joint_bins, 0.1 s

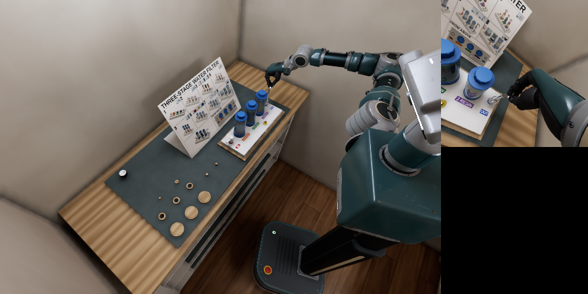R joints 102 111 -114 96 79 -41 8, 363 -606 176, 2 0 -100, 95 -32 2, 0, tips 15 42 124, 24 51 125, 6 51 124, -10 40 62, -21 39 56. Torso joints 768. Base. Camera 338 348 954, 17 -54 -82, -96 -29 0

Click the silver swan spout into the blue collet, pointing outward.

128 128 126 127 128 130 128 0 128 128 128 128 128 128 128 128 128 128 129 129 128 128 129 128 128 128 128
